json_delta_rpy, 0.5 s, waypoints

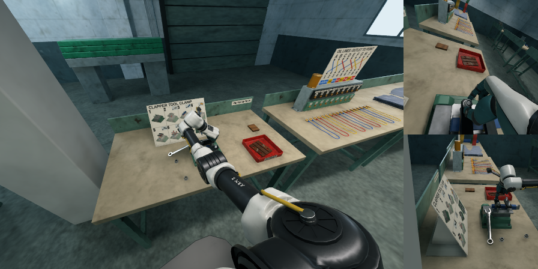R 570 -446 993, 19 -15 -97, -60 -80 1, 7, tips 15 32 124, 15 62 126, 7 45 63, -10 43 55, -22 42 51. Base. Camera 65 -50 1568, 64 -41 -65, -53 -85 0

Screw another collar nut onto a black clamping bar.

{"arm": {"position": {"x": -0.3, "y": -1.6, "z": -0.4}, "rotation": {"roll": 1.0, "pitch": 1.0, "yaw": 42.9}, "grip": 0.15, "thumb": {"thumb_x": 0.0, "thumb_y": -5.0, "thumb_z": 0.0}, "index": {"index_x": -0.1, "index_y": 6.5, "index_z": -0.9}, "middle": {"middle_x": 0.0, "middle_y": -1.0, "middle_z": 5.4}, "ring": {"ring_x": 0.0, "ring_y": -2.3, "ring_z": 4.4}, "little": {"little_x": -0.1, "little_y": -1.2, "little_z": 4.2}}, "base": {"forward": 0.0, "left": 0.1, "turn_left": 0.0}}
